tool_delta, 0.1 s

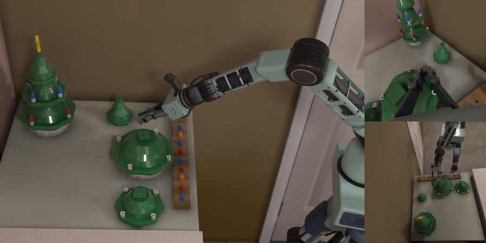R -54 1147 1271, -72 66 23, 31 0 95, 12. Camera 1269, 4 67 74, 100 -6 0

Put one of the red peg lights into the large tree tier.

R520461520503500498489
